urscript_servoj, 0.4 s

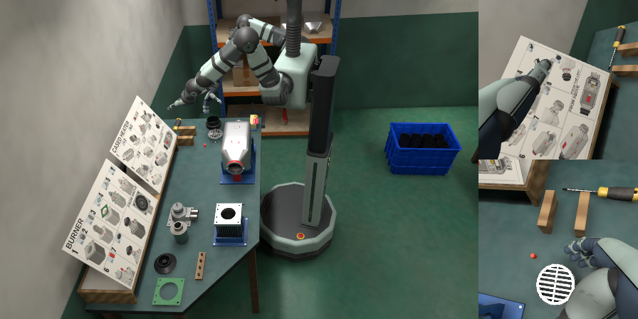R joints 115 1 14 90 -22 -19 32, 483 17 967, -54 62 -57, 78 12 -61, 81, tips 12 -21 98, 18 100 98, 4 101 99, -11 101 95. L joints 170 17 -26 122 -15 -14 -39, 452 332 1152, -1 0 -100, -97 25 1, 22, tips 47 -87 62, 22 -119 84, 4 -126 89, -15 -121 82. Torso joints 820. Base. Camera -286 1430 2060, 30 -67 -68, -93 -35 -7
servoj([2.0137, 0.0187, 0.2463, 1.5643, -0.3909, -0.3369, 0.5626]) # right
rq_move(0) # right
set_thumb([0.012, -0.021, 0.098]) # right
set_index([0.018, 0.100, 0.098]) # right
set_middle([0.004, 0.101, 0.099]) # right
set_ring([-0.011, 0.101, 0.095]) # right
servoj([2.9678, 0.2993, -0.4461, 2.1249, -0.2589, -0.2520, -0.6747]) # left
rq_move(184) # left
set_thumb([0.047, -0.087, 0.062]) # left
set_index([0.022, -0.119, 0.084]) # left
set_middle([0.004, -0.126, 0.089]) # left
set_ring([-0.015, -0.121, 0.082]) # left
set_torso([0.820])
set_base([0.000, 0.000, 0.0000])

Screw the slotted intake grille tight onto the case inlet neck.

servoj([1.9913, -0.1206, 0.1623, 1.5247, -0.4624, -0.2298, 0.1660]) # right
set_index([0.017, 0.101, 0.097]) # right
servoj([2.9678, 0.3000, -0.4469, 2.1234, -0.2589, -0.2537, -0.6751]) # left
set_index([0.023, -0.121, 0.081]) # left
set_middle([0.004, -0.129, 0.085]) # left
set_base([0.000, 0.000, 0.0001])
